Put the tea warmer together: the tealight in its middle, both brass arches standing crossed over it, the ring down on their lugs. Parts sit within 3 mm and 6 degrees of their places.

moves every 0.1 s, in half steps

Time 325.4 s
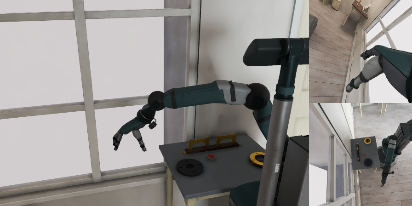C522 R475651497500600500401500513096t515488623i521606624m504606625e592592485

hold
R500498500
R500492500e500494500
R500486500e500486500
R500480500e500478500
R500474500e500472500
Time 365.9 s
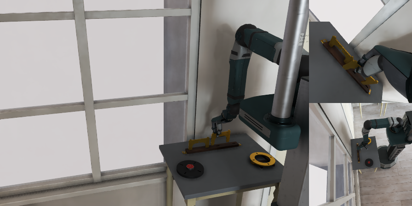C522 R586689592503600502461499592000t515539624i521551625m505552625e600548557

R430490424500476500500
R428494424500476500500
R430496424500476500500
R430498424500476502500
R428500422500476502500
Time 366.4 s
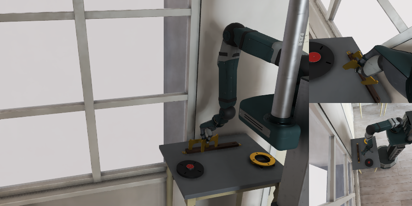C522 R566687570503600504440498580000t516539624i521551625m505552625e584547548

R430504422500476502500
R430508422500476502500
R428512424500474502500
R431516429500476502500
R443524437500478502500
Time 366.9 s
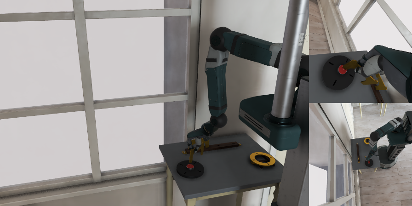C522 R547690551500600505423497564000t516539624i521551625m505552625e568550536

R456528450500482500500
R472526470
R489522487
R496512496500500502500
hold
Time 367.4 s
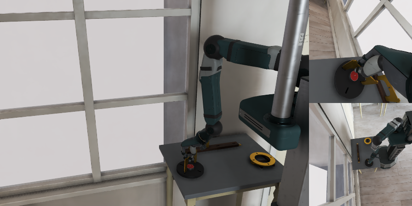C522 R541696544500600504418497557000t516539624i521551625m505552625e563556531

R500498500500500500500
hold
hold
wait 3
R502502502502498500500
hold
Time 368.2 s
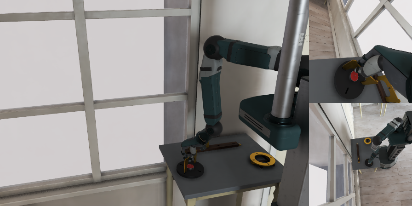C522 R541697544500600505418497557000t516539624i521551625m505552625e563556531

R502504502504498500500
R502504502504498500500
hold
hold
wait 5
R500502500502498500500
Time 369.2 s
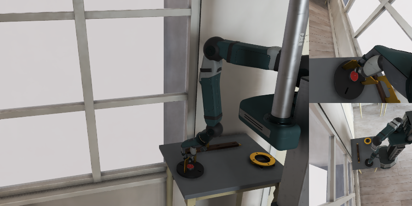C522 R541697544499600507417495556000t516539624i521551625m505552625e563558531

R500506500
R502508502
R502508502
R500508500
R500508498
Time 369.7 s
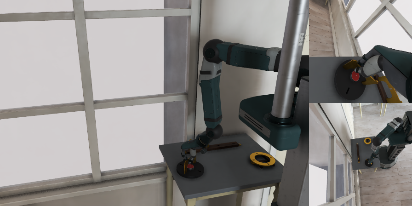C522 R541700544499600507417495555000t516539624i521551625m505552625e562560531

R500506498
R500502500
hold
Rt505536480m500484491
hold
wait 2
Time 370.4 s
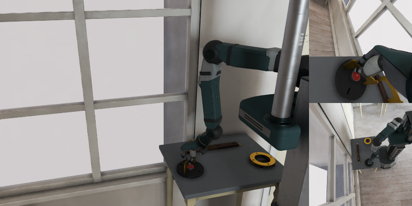C522 R541700544499600507417495555000t516539624i521551625m505551626e562561531

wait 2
Rt502520492i499487494m500492496
Rt500501500i500499500m500499500
R500498500t500498500i500502500m500502500
R500494500t500496500i500504500m500504500
R500488500t500491499i500511499m500512500
R502480500498502500500t500487499i500516499m500515499
R502472500492506497500t499492500i500511500m499511499
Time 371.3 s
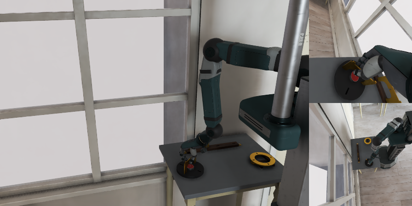C522 R541698544499600507417495555013t516532624i521559625m505560626e562558531

R500468502488510495500
R498474504485512493500m499501500
R500484504483514491500
R500492504485512493500t500501500
R500496502490508495500
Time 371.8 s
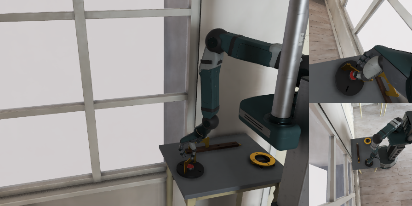C522 R541692544505600493423508564027t515526624i521568625m504568625e564549531

hold
hold
hold
hold
Rt500488500i500491500m500491500
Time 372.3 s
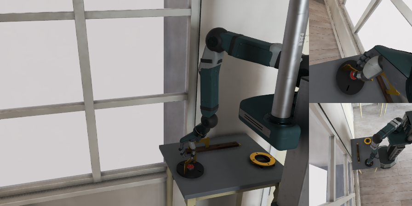C522 R541692544506599492424510565026t515526624i521568625m504568625e564549531

Rt500484500i500481493m501482491
Ri499481493m501482491
Ri499482491m501483489
Ri498484490m500485488
Ri498488491m501486487
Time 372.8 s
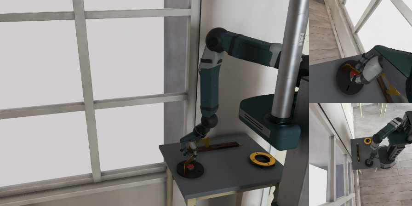C522 R541692544506599492424510565018t515511624i521544617m504545614e564549531

Ri499493493m501487486
Ri500496494m500490486
Ri500497494m500494488
Ri500498494m500498491
Ri500498495m500500493
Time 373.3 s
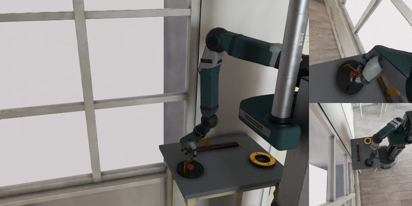C522 R541692544506599492424510565005t515510624i519532603m506528591e564549531

Ri500498494m500501493
Ri500499494m500501493
Ri500499494m500501493
Ri500500494m500502494
R498500500500496498500i500500494m500502494
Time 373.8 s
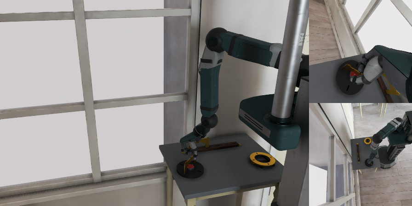C522 R541692544506599492424510565005t515510624i519530595m506530581e564549531

R498500500502490494500i500500494m500503495
R498500500505482490500i500500494m500503495
R498500498507476488500i500501494m500503495
R496500498507472486500i500501494m500503495
R496500498507468485500i500501494m500504495
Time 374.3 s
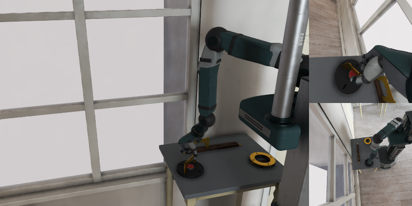C522 R540692544516599498415514551007t515510624i519531583m506535572e564548530

R496502498507466485500i500501494
R496502496507466485500i500502495m500501499
R498502496507466485500i500502495
R498502496507466486500i500503495
R498502498507466486500i500503495
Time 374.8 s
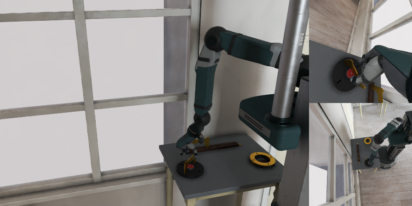C522 R540693544527596511407524527010t515510624i519533575m506537569e562547528

R498502498507466486500i501503496
R500502496507466486500
R500502496505466486500
R500502496505466486500
R500502498505466488500
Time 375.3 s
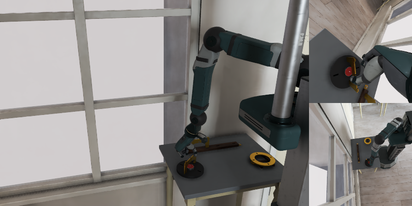C522 R540693544533590528407536495012t515510624i520536570m506537569e561548526

R502504498505466488500
R504504496505466488500
R502502496505466488500
R502502498505466488500
R504504498505464488500
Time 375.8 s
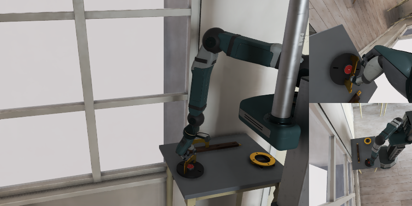C522 R541694544531584543417547469012t515510624i520536570m506537569e560548524

R506504498503464488500
R504502498503466488500
R506502498503466488500
R506504500503464490500
R506504500503464490500
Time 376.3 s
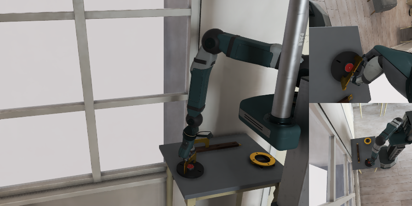C522 R542694544525580554435555448012t515510624i520536570m506537569e559549524

R506502500503464490500
R506502500501464490500
R508504501501464490500
R508504501501466490500
R508502503501466490500
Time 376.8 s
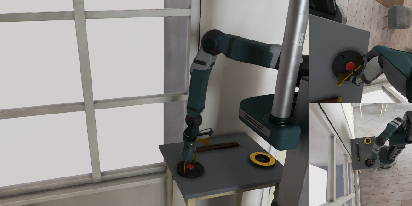C522 R543695544512577562461561431012t515510624i520536570m506537569e559550524

R508502503501464492500
R508502503501464492500
R510504503499464492500
R508504505499464492500
R508504505499464492500
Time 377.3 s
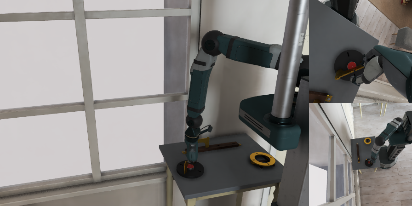C522 R544696545495577564494564423012t515510624i520536570m506537569e559551524

R508504505499464492500
R508504505499464492500
R508504505496464494500
R508508505496466494500
R506514504496474496500
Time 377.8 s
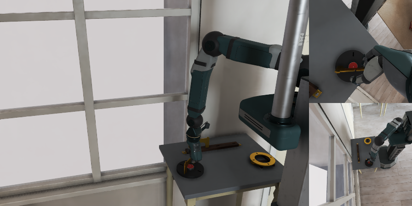C522 R546698546480579558524561425012t515510624i520536570m506537569e560552526

R504518502498484498500
R502522502
R502520500500498500500
R502512500
hold
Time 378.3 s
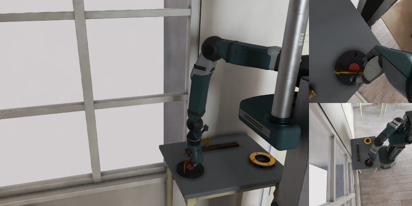C522 R546703546477580556531560426012t515510624i520536570m506537569e560557527

hold
hold
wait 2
R498508500500502500500
R496516500500506500500
R496518498500516500500
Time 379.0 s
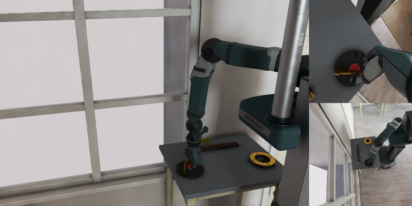C522 R546705546479580556528560425012t515510624i520536570m506537569e560558527

R496512498500526500500
R494506498500534500500
R494502500500538500500
R492500499500538500500
R492500499500538500500
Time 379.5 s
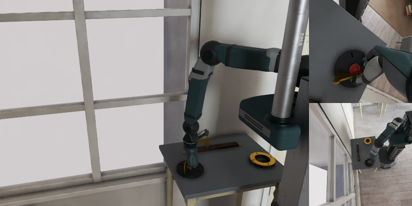C522 R545706546498580560503560420012t515510624i520536570m506537569e559561526

R494500500500536500500
R494500502500536500500
R492500503500538500500t505502501m499500500
R492498501500540500500t506503500
R492498501500538500500
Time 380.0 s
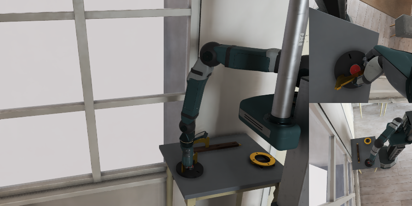C522 R544706546517580558478560423013t511509624i520536570m505537568e558562526

R494500504500538500500t506503500
R496500504500540500500
R496500504500540500500
R494500504500540500500
R494500504500538500500
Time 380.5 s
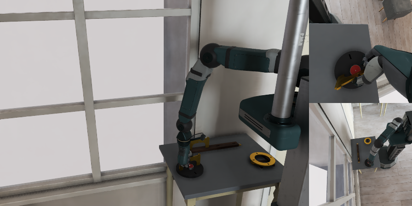C522 R543706547537580547451560437013t511509624i520536570m505537568e559563526

R496500506500538500500
R496498506500540500500
R496498506500540500500
R496500506500540500500
R495500508502540502500
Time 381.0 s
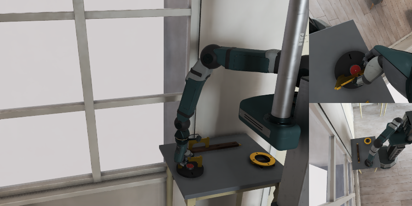C522 R542706547551580531432560458013t511509624i520536570m505538568e559565528

R498500506500540500500
R500500506500538500500
R498500506500538500500
R497500508500540500500
R499500508500540500500
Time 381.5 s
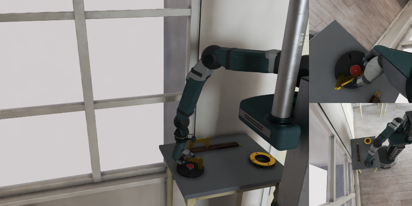C522 R542706548559580514423560481013t511509624i520536570m505537568e561566530

R499498508500540500500
R499498508500540500500
R500500506500538500500
R502500506500538500500
R502500506500536500500
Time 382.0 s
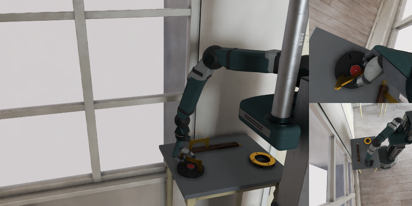C522 R542706549560580493421561509013t511509624i520536570m505538568e562566532

R502500506500532500500
R502498504502524502500
R502498504502516502500
R500500502500508500500
R500500500
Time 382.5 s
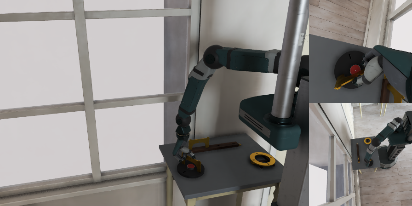C522 R542706550557580482424560524013t511509624i520536570m505538568e563566533

hold
hold
hold
hold
hold
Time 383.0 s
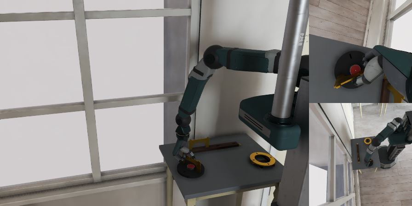C522 R542706550558580482424560524012t513509624i520536570m505537569e563566533

R500500500500506500500t517501500m501500500
R502500500500508500500t518501500m501499500
R502500502500514500500t518501499m501499500
R502500502500518500500t518501499
R502498502500516500500t517502499m499499500
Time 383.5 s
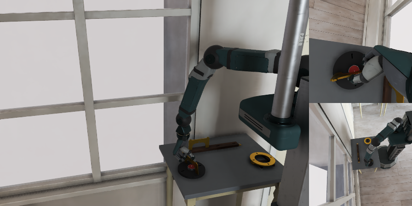C522 R542706550556580477426560531014t527508624i520536570m507537569e564567534

R502498502500512500500m498499500
hold
hold
hold
hold
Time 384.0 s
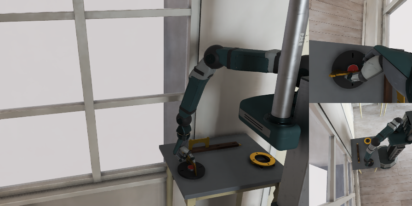C522 R542706550555580475428560533013t533508624i520536570m505536569e564566534

hold
hold
R500500500500498500500t482500501i500503530m500506535
R498498498500492500500t482506501i501530554m499530557
R498496496500484500500t486510500i501539548m500534549
